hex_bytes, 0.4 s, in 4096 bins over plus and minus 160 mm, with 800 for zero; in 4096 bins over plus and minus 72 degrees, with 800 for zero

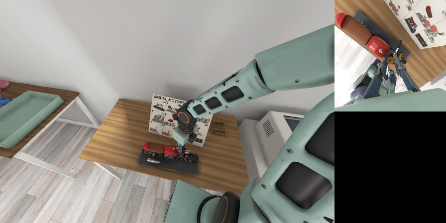R 77 588 263, 0 100 -1, 71 1 70, 23. Base. Camera 803, 0 76 65, 100 0 0

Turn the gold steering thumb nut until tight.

7F980B8017FA806D6FE0A800800800
